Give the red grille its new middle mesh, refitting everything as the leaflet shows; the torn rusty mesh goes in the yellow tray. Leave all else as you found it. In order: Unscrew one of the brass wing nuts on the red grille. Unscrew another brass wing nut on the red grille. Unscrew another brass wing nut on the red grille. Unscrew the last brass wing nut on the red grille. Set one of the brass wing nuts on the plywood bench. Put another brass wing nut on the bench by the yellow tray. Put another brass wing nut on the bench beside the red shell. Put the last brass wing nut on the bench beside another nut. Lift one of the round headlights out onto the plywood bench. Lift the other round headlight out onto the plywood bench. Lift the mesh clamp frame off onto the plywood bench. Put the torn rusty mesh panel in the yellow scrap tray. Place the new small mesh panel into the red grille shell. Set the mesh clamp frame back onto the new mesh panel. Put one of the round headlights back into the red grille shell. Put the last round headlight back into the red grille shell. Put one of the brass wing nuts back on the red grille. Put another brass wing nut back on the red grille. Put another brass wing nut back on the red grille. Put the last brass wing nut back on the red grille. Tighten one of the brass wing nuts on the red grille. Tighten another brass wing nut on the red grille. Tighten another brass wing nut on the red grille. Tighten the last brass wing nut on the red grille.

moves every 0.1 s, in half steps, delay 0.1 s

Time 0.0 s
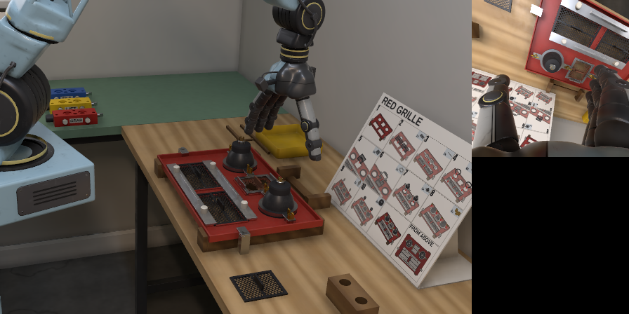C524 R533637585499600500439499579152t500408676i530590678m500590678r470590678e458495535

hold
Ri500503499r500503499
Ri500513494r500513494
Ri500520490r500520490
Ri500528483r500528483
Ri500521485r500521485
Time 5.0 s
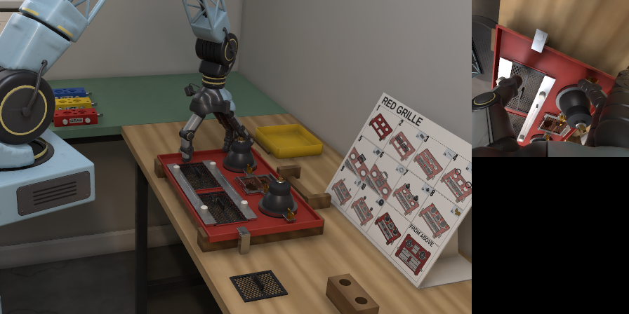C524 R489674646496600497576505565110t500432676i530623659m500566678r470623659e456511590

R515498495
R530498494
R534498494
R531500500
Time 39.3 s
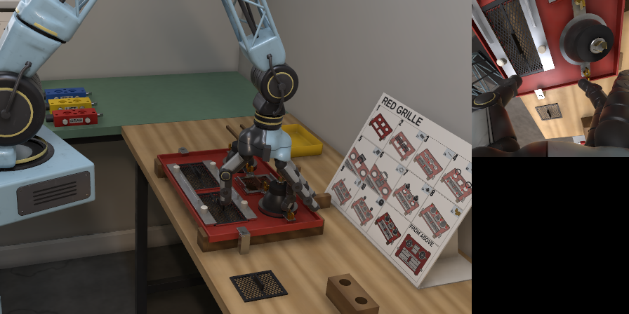C524 R518670569495600500600505501110t500432676i530623658m500566679r470623658e464501552

R500522498
R500512498
hold
hold
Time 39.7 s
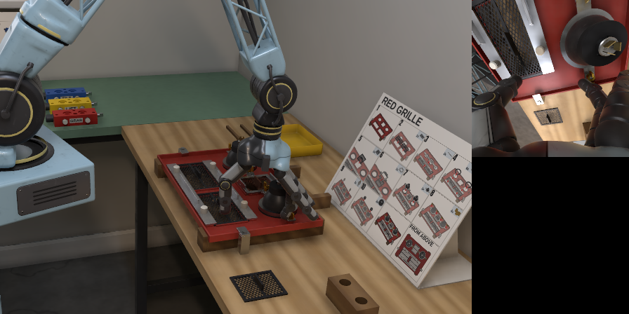C524 R518674568495600500600505501110t500432676i530623658m500566679r470623658e468503553

R514498493
R527498487
R529500489
R524502501
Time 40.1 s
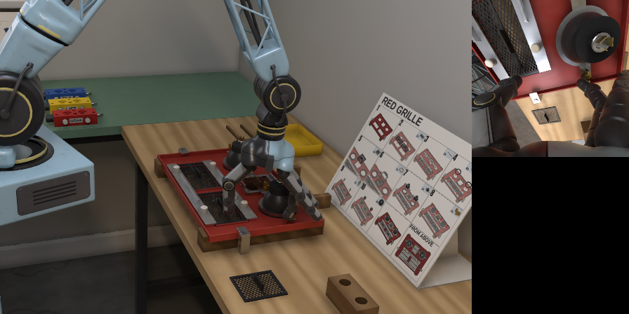C524 R521674567495600500600505501107t500432676i530623658m500562679r470623658e469504552

R518500514m500504499
R510500522m500505499
R501500527
R494500531m500504499
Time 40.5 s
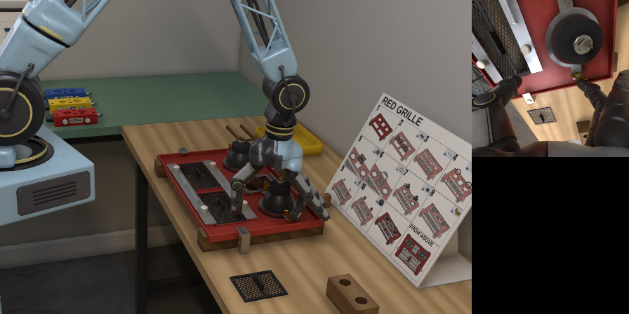C524 R525674569495600500600505500109t500432676i530623658m500564678r470623658e471505553

R485500534
R480500529m500498500
R476500518m500495501
R474500507m500493501
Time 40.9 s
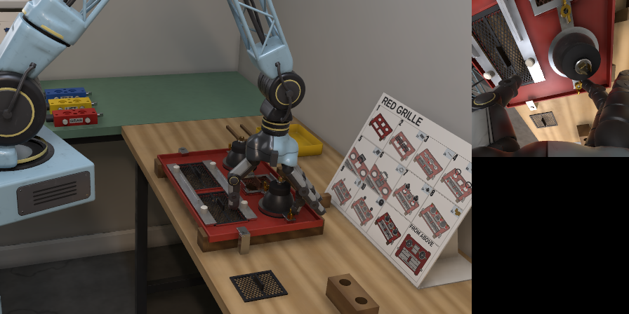C524 R523674575495600500600505500116t500433676i530623658m500572677r470623658e469505557

R476500495m500492501
R482500486m500491502
R493500476m500491502
R500500471m500492501
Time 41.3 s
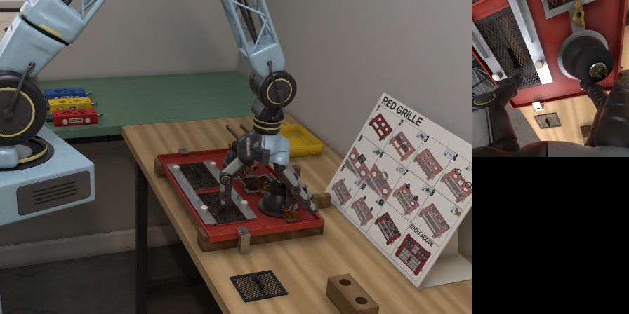C524 R518674575495600500600505501113t500432676i530623658m500569677r470623658e467504556

R507500467e507500477
R515500468e509502477
R520500473m500502500
R524500484m500505500
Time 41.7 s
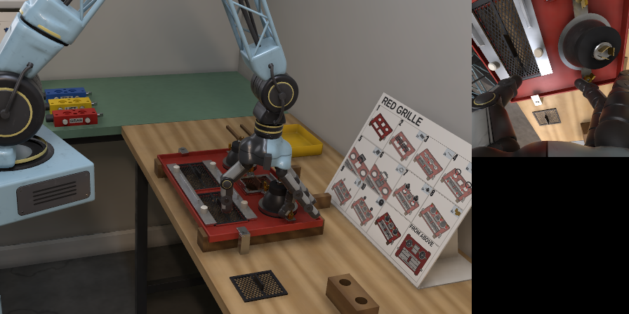C524 R520674569495600500600505502103t500432676i530623658m500558678r470623658e468503552

R523500496m500507500
R519500506m500508500
R513500517m500509499
R505500525m500509499
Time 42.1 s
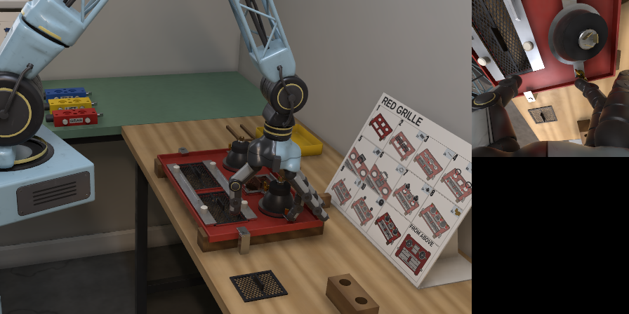C524 R524674567495600500600505501105t500432676i530623658m500560679r470623658e470505551

R498500532m500508499
R491500535m500505499
R484500531
R477500524m500497500
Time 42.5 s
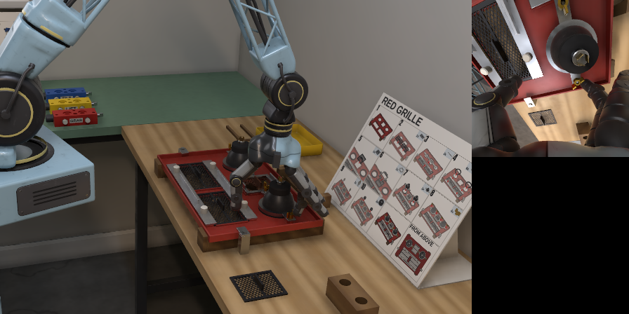C524 R524674573495600500600505500116t500433676i530623658m500572677r470623658e470505555

R475500511m500494501
R477500502m500492501
R482500490m500490502
R487500481m500489502
